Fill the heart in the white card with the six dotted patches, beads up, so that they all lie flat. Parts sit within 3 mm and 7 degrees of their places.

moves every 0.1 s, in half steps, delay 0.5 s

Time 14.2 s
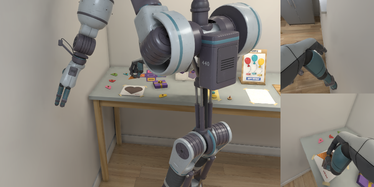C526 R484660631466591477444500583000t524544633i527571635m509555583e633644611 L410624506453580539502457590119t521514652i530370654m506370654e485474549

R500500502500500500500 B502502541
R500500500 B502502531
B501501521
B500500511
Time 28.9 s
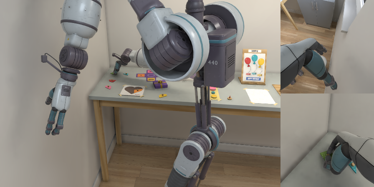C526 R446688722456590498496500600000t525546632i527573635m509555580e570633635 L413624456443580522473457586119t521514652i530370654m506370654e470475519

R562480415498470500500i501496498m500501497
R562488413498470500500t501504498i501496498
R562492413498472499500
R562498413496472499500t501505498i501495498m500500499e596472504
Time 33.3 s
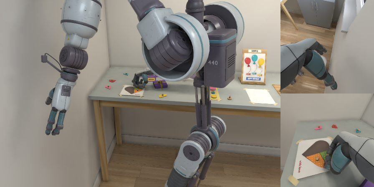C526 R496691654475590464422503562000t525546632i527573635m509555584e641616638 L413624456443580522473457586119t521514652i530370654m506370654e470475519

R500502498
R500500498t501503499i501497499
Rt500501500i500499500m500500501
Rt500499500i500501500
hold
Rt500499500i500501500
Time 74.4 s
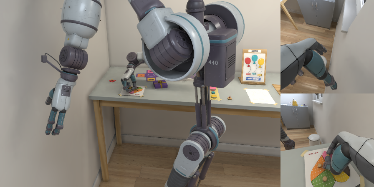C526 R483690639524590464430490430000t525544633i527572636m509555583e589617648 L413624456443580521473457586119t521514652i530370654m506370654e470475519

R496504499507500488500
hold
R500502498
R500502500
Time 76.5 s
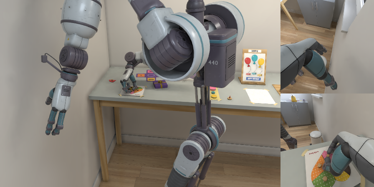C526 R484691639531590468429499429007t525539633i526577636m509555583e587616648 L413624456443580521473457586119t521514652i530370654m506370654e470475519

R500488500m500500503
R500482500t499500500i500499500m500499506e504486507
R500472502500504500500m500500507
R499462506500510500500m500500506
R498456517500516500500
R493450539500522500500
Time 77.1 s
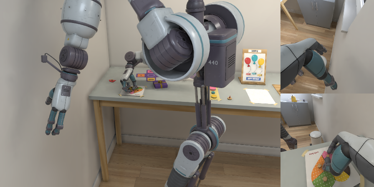C526 R484690639531590468429499429007t525539633i526578635m509555583e587615649 L413624456443580521473457586119t521514652i530370654m506370654e470475519

R488448560500528500500m500500501
R484452580500532502500
R480462591500534502500
R480474597502534500500e494480510
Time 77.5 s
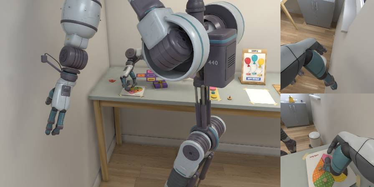C526 R484683640530590467426500433006t524539633i526578635m509554591e589612650 L413624456443580522473457586119t521514652i530370654m506370654e470475518

R478486598502534500500e487482507
R478494598502534501500e481488505
R478506598502534501500e476496502
R480516597502534500500e469500499
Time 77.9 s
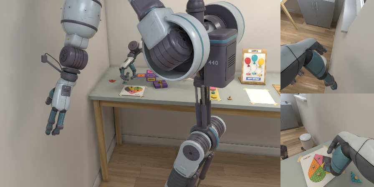C526 R481673654522590462414499450006t524539633i526577635m509554592e593608652 L413624456443580522473457586119t521514652i530370654m506370654e470475518

R480526591502532500500e467504498
R481526583504528501500e466504496
R485530567504524501500e468506493
R488526554504520501500
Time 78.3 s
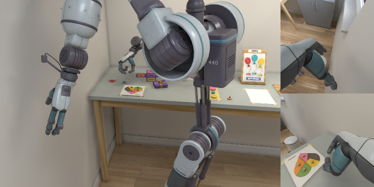C526 R475670675512590458404500473006t524539633i526577635m509554593e590605654 L413624456443580522473457586119t521514652i530370654m506370654e470475519

R491520539504516499500
R494516526502510500500
R495510515
R499506506502502500500
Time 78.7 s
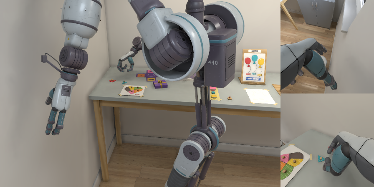C526 R471675693502590456400500495006t524539633i526577635m509554593e583605653 L413624456443580521473457586119t521514652i530370654m506370654e470475519

hold
hold
hold
R500500490
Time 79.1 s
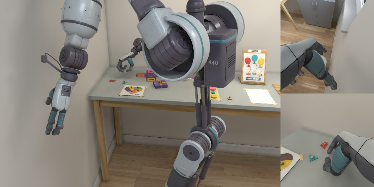C526 R469679701498590457400500505006t524539633i526577635m509554593e577606652 L413624456443580521473457586119t521514652i530370654m506370654e470475519

R499502478
R498504467500498500500
R498504457
R498508441500498502500
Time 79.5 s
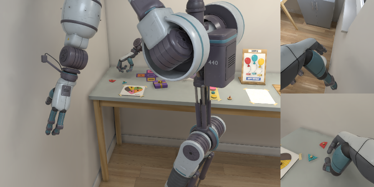C526 R469679701498590457400500505006t524539633i526577635m509554593e576606652 L413624456443580521473457586119t521514652i530370654m506370654e470475519

R500514430500498502500
R500526440500498500500e533510498
R499534459
R497538480498498500500
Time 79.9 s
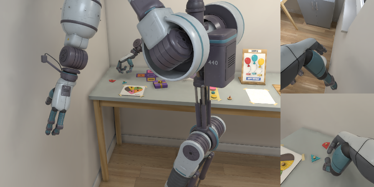C526 R469679696498591458400500504006t524539633i526577635m509554593e580607652 L413624456443580522473457586119t521514652i530370654m506370654e470475519

R498538492
R500528500
R500520500
R502514501
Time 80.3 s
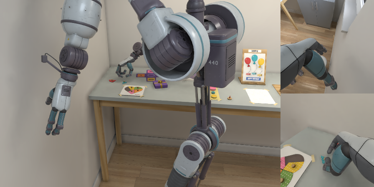C526 R469683683499591458400500503006t524539633i526577635m509554593e589609652 L413624456443580522473457586119t521514652i530370654m506370654e470475518

R500508500
R500504500
Rt500499501
hold
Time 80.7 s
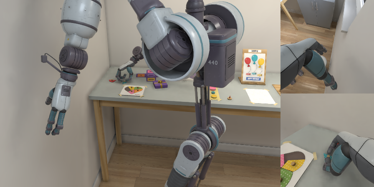C526 R468690682499591458400500502006t524539633i526577635m509554593e588613650 L413624456443580521473457586119t521514652i530370654m506370654e470475519

hold
R500502498
R500500498t499500501i500498500
Rt499504501i500495500
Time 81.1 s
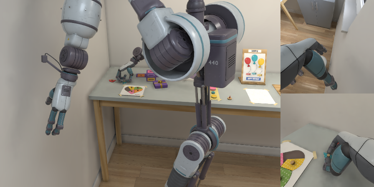C526 R469691682499591458400500502006t524540632i526577635m509554593e587614650 L413624456443580522473457586119t521514652i530370654m506370654e470475519

hold
Rt500504500i501495500
Rt500503500i500501500
Rt500499500
Rt500499500i500498499
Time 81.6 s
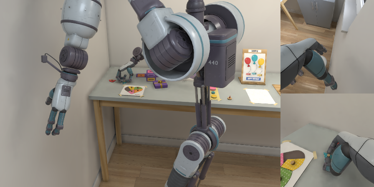C526 R469691681499591458400500502005t524540633i526576635m509554593e587614650 L413624456443580521473457586119t521514652i530370654m506370654e470475519

Rt500501499i501494498m500500497
Rt500503498i501493497m500499496
Rt500504498i501495498
Rt500504499m500500496
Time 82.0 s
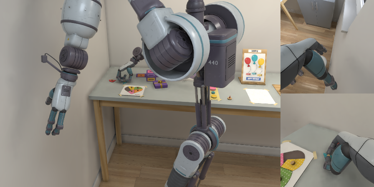C526 R469691681499591458400500502000t524544633i527574636m509554593e587613650 L413624456443580521473457586119t521514652i530370654m506370654e470475519

Rt500502500i500498499m500500496
Rt500501500m500500496
R500498502i500498499m500500497
R500492502m500501498
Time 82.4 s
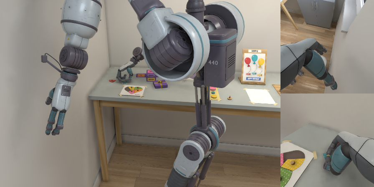C526 R469691681499591458400500502000t524544632i527571635m509554590e588614650 L413624456443580521473457586119t521514652i530370654m506370654e470475519

R500484502500502500500
R500476500500506500500
R502470500500512500500
R503466497500520500500
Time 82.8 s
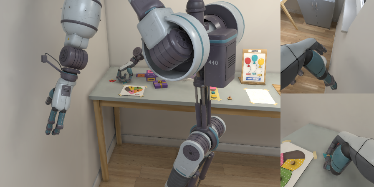C526 R469691681499591458400500502000t524544633i527572635m509554585e588614650 L413624456443580522473457586119t521514652i530370654m506370654e470475518

R504464493500528500500e557472513
R507462486500532500500e567464515
R509460479500536502500t501502499i501497499e571460512
R512464471500538502500t501503499m500500498
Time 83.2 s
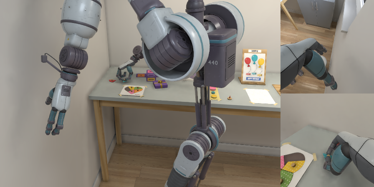C526 R468687682498591458400500505000t524543633i527571635m509555583e589612650 L413624456443580522473457586119t521514652i530370654m506370654e470475518

R511462467500538502500t501504499i501496499m500501497
R513472460498536500500i500496498
R512476456498536500500t500505498i500495497m500501497
R512480454498538500500
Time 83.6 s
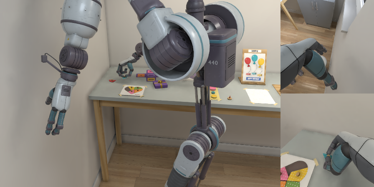C526 R469680680489591460403500526000t524543633i527571635m509555583e601606653 L413624456443580522473457586119t521514652i530370654m506370654e470475518

R513486452498538500500i501494497
R515494451500538500500t501505498
R513498452500538500500
R512506454500538500500
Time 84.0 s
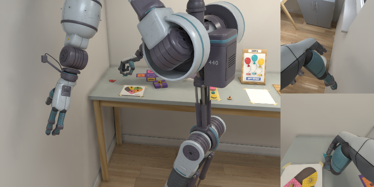C526 R472673673478591464414500551000t525544633i527571636m509556581e614598655 L413624456443580522473457586119t521514652i530370654m506370654e470475519

R512514454500538500500e505530488
R510522456500538500500
R511526458500538500500
R509530461502538500500
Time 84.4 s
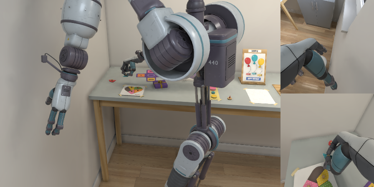C526 R474670663469591471431500573000t524544633i527571635m509556579e622597653 L413624456443580522473457586119t521514652i530370654m506370654e470475518

R508536465501538498500
R507536470500534498500
R506532474500530500500
R504530481500526500500e474536486
